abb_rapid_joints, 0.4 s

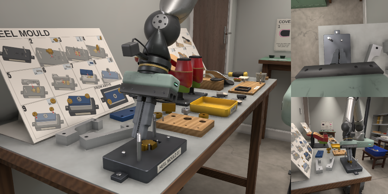R joints 55 36 15 111 29 18 108, 493 -322 859, 43 2 -90, 4 -100 0, 3. Torso joints 498. Camera 919 -36 1060, -82 -52 -24, -54 84 -1
MoveAbsJ [54.5,36.1,15.3,110.6,29.3,18.3,107.8], vmax, fine, tool0;
g_MoveTo 2.6;
Set_torso [497.6];

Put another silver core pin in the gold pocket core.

MoveAbsJ [54.8,37.2,15.8,110.6,29.6,17.2,107.1], vmax, fine, tool0;
g_MoveTo 0.0;
